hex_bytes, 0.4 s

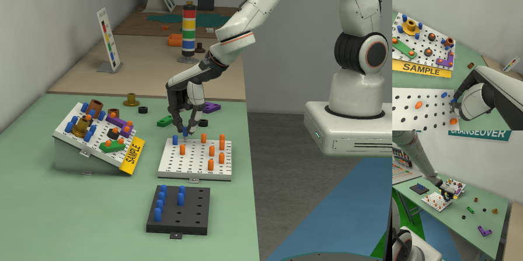R -13 530 1675, 1 100 0, -82 1 58, 1, tips 22 50 176, 23 80 178, 9 64 89, -14 61 80, -31 60 72. Camera 591, 1 31 95, 100 -3 0

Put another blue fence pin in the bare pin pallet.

807802824800800800FF7800800800800800800800800800800800800800800800
